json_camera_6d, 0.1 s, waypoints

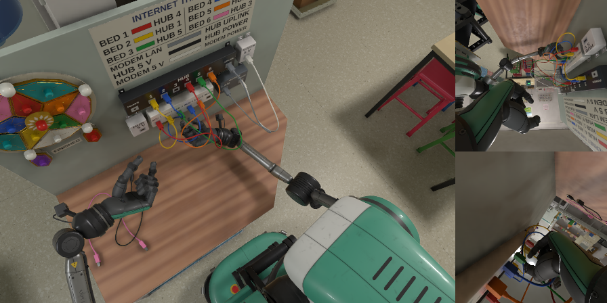R -141 -102 1009, -33 -41 -85, -90 42 15, 3, tips 15 33 124, 16 60 126, 7 43 74, -10 40 66, -22 39 60. L -193 31 687, 42 -90 7, -51 -30 -81, 17, tips 15 -25 125, 16 -69 125, 6 -43 74, -10 -40 66, -21 -39 60. Base. Camera 1099, 9 -39 -92
{"right": {"position": [-0.141, -0.102, 1.009], "rotation": [-0.295, -0.813, 0.503, -0.896, 0.417, 0.149], "gripper": 0.003, "thumb": [0.015, 0.033, 0.124], "index": [0.016, 0.060, 0.126], "middle": [0.007, 0.043, 0.074], "ring": [-0.010, 0.040, 0.066], "little": [-0.022, 0.039, 0.060]}, "left": {"position": [-0.193, 0.031, 0.687], "rotation": [-0.753, -0.302, 0.585, -0.507, -0.301, -0.808], "gripper": 0.017, "thumb": [0.015, -0.025, 0.125], "index": [0.016, -0.069, 0.125], "middle": [0.006, -0.043, 0.074], "ring": [-0.010, -0.040, 0.066], "little": [-0.021, -0.039, 0.060]}, "base": [0.000, 0.000, 0.000]}

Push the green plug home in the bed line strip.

{"right": {"position": [-0.141, -0.101, 1.010], "rotation": [-0.299, -0.815, 0.497, -0.894, 0.421, 0.152], "gripper": 0.003, "thumb": [0.015, 0.034, 0.125], "index": [0.016, 0.060, 0.126], "middle": [0.007, 0.043, 0.074], "ring": [-0.010, 0.040, 0.066], "little": [-0.021, 0.039, 0.060]}, "left": {"position": [-0.193, 0.030, 0.688], "rotation": [-0.753, -0.302, 0.585, -0.507, -0.302, -0.808], "gripper": 0.017, "thumb": [0.015, -0.024, 0.124], "index": [0.015, -0.069, 0.125], "middle": [0.006, -0.043, 0.073], "ring": [-0.010, -0.040, 0.065], "little": [-0.021, -0.039, 0.060]}, "base": [0.000, 0.000, 0.000]}
